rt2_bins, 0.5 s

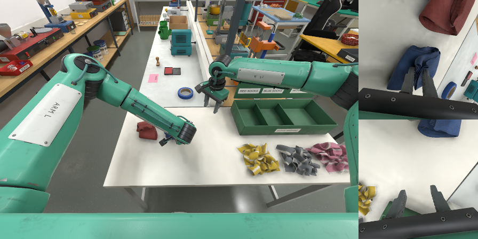R 619 -155 175, 0 0 -100, 77 64 0, 50. L 573 25 42, 60 24 -76, 71 29 64, 16. Base. Head 0 49. Camera 135 -1 640, 66 0 -75, 0 -100 0

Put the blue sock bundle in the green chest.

0 128 128 128 128 128 128 138 120 124 127 128 128 128 217 128 128 128 128 128
